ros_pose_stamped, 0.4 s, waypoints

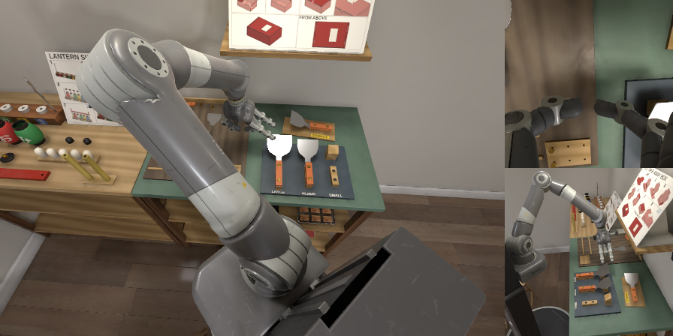R 520 -273 92, 7 -16 -98, -75 -65 5, 13, tips 0 -20 157, 30 122 159, 0 17 160, -30 125 157. Base. Head -40 56. Camera -5 111 771, 43 -36 -83, -64 -77 0
pose: {position: {x: 0.5203, y: -0.2731, z: 0.0916}, orientation: {x: 0.907, y: -0.411, z: 0.067, w: 0.058}}
gripper: {position: 0.0131}
thumb: {thumb_x: 0.0000, thumb_y: -0.0196, thumb_z: 0.1575}
index: {index_x: 0.0303, index_y: 0.1224, index_z: 0.1591}
middle: {middle_x: 0.0000, middle_y: 0.0167, middle_z: 0.1599}
ring: {ring_x: -0.0303, ring_y: 0.1247, ring_z: 0.1570}
base: {forward: 0.0000, left: 0.0000, turn_left: 0.000}
head: {pan: -0.690, tilt: 0.974}

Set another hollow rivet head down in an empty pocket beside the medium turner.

pose: {position: {x: 0.6757, y: -0.2254, z: 0.0887}, orientation: {x: 0.893, y: -0.429, z: 0.110, w: 0.076}}
thumb: {thumb_x: 0.0000, thumb_y: -0.0192, thumb_z: 0.1577}
index: {index_x: 0.0303, index_y: 0.1253, index_z: 0.1562}
middle: {middle_x: 0.0000, middle_y: 0.0166, middle_z: 0.1600}
ring: {ring_x: -0.0303, ring_y: 0.1246, ring_z: 0.1564}
